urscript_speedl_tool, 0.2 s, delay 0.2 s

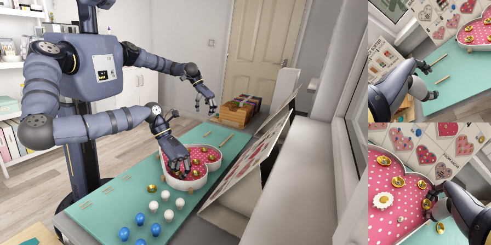R 3 433 588, 0 100 1, 81 0 -59, 32, tips 15 21 125, 24 68 125, 7 67 126, -10 43 56, -22 42 51. L 123 346 994, 0 100 0, -84 0 54, 56, tips 15 -11 124, 24 -82 126, 6 -82 125, -10 -40 66, -22 -39 59. Base. Camera 489, 2 39 92, 100 -6 0

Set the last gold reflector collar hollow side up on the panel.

speedl(in_tool([-0.031, -0.014, -0.062, 0.00, 0.00, 0.00]), a=5) # right
rq_move(110) # right
set_thumb([0.000, 0.000, 0.000]) # right
set_index([0.000, 0.000, 0.000]) # right
set_middle([0.000, 0.000, 0.000]) # right
set_ring([0.000, 0.002, 0.007]) # right
set_little([0.004, -0.007, 0.010]) # right
speedl(in_tool([0.000, 0.000, 0.000, 0.00, 0.00, 0.00]), a=5) # left
rq_move(107) # left
set_thumb([0.000, 0.000, 0.000]) # left
set_index([0.000, 0.000, 0.000]) # left
set_middle([0.000, 0.000, 0.000]) # left
set_ring([0.000, 0.000, 0.000]) # left
set_little([0.000, 0.000, 0.000]) # left
set_base([0.000, 0.000, 0.00])
